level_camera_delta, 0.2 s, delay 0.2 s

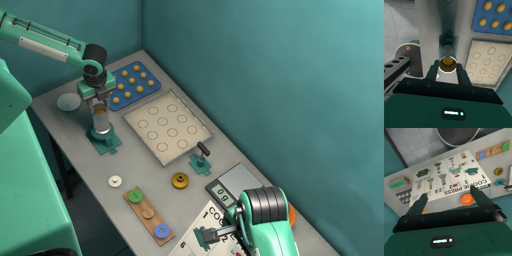R 190 884 333, 0 100 0, -49 0 87, 110. L -200 1093 878, 0 100 0, 84 0 55, 44. Base. Camera 1281, 8 80 59, 100 -9 0

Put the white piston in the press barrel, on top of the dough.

R500500500 L500486499500498500500 B500500500
